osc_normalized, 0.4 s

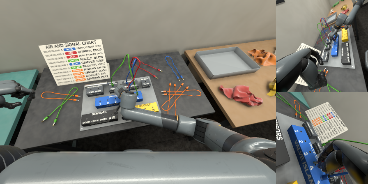R 490 106 94, 27 -8 -96, 76 62 17, 3, tips 17 37 123, 24 53 124, 6 61 125, -13 51 121. L 333 474 308, 0 1 -100, -76 65 1, 10, tips 17 -28 108, 26 -65 110, 6 -44 74, -13 -40 67. Base. Head 0 57. Camera 120 0 715, 54 0 -84, 0 -100 0

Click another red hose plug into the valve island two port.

[0.000, 0.000, 0.000, 0.000, 0.000, 0.000, 1.00, -0.018, -0.109, 0.050, 0.006, 0.052, 0.023, 0.000, 0.052, 0.026, 0.000, 0.000, 0.000, 0.000, 0.000, 0.000, 0.000, 0.000, 0.000, 0.79, 0.000, 0.000, 0.000, 0.000, 0.000, 0.000, 0.000, 0.000, 0.000, 0.000, 0.000, 0.000, 0.000, 0.000, 0.000, 0.000, 0.000]
